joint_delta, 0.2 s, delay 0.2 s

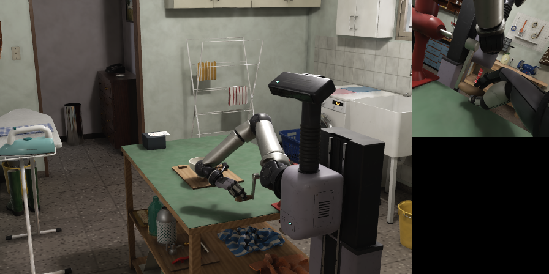R joints 28 127 109 111 -22 -105 -116, 113 -349 65, -53 37 -77, 1 90 43, 18, tips 13 23 105, 19 53 105, 6 54 104, -9 36 47. Torso joints 633. Base. Camera 915 1246 784, -37 -89 -26, -92 38 -1

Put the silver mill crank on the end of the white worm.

R505546447530461502442485t502516495i499491497m499494498r500500500 T501 B500500500
